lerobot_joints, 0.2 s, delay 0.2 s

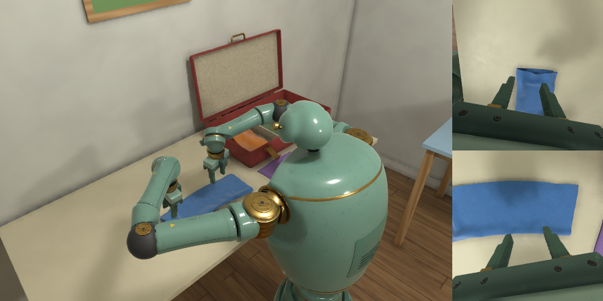R joints 109 -2 -100 78 -117 102 37, 496 59 134, 8 -7 -99, 18 -98 8, 56. L joints 111 71 -96 121 121 -104 -9, 450 326 159, 13 0 -99, 99 -4 13, 47. Torso joints 261. Base. Camera -373 741 1037, 63 -53 -57, -67 -74 -4
{"right_j1.pos": 108.9, "right_j2.pos": -2.1, "right_j3.pos": -99.8, "right_j4.pos": 78.3, "right_j5.pos": -117.4, "right_j6.pos": 102.3, "right_j7.pos": 37.1, "right_grip.pos": 51, "left_j1.pos": 110.6, "left_j2.pos": 71.1, "left_j3.pos": -95.9, "left_j4.pos": 121.1, "left_j5.pos": 121.2, "left_j6.pos": -104.4, "left_j7.pos": -9.2, "left_grip.pos": 42, "t1.pos": 260.6, "forward.pos": 0.0, "left.pos": 0.0, "turn_left.pos": 0.0}

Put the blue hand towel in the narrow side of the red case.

{"right_j1.pos": 107.2, "right_j2.pos": -9.1, "right_j3.pos": -98.2, "right_j4.pos": 60.0, "right_j5.pos": -114.3, "right_j6.pos": 103.7, "right_j7.pos": 34.8, "right_grip.pos": 55, "left_j1.pos": 112.8, "left_j2.pos": 69.5, "left_j3.pos": -95.8, "left_j4.pos": 114.8, "left_j5.pos": 128.4, "left_j6.pos": -110.0, "left_j7.pos": -11.5, "left_grip.pos": 46, "t1.pos": 260.1, "forward.pos": 0.0, "left.pos": 0.0, "turn_left.pos": 0.0}
